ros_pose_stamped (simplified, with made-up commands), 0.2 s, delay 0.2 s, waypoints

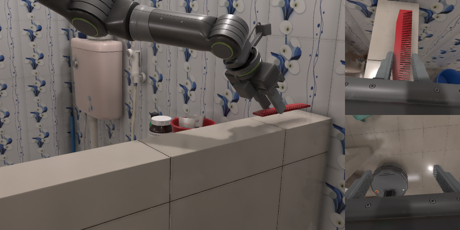R 641 -233 1099, 0 0 -100, 0 -100 0, 110. L 453 823 1047, -1 69 -72, 100 1 0, 32. Camera 1009 156 1244, -79 56 -26, 58 82 1
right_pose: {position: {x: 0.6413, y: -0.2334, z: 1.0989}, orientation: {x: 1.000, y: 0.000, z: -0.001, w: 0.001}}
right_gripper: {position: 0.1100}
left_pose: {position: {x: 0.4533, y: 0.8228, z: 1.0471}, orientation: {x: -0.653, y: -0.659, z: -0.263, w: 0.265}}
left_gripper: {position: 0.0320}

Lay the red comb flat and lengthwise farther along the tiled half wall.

right_pose: {position: {x: 0.6410, y: -0.2337, z: 1.0990}, orientation: {x: 1.000, y: 0.000, z: -0.001, w: 0.001}}
left_pose: {position: {x: 0.4680, y: 0.7359, z: 1.0523}, orientation: {x: -0.655, y: -0.656, z: -0.266, w: 0.263}}
left_gripper: {position: 0.0277}
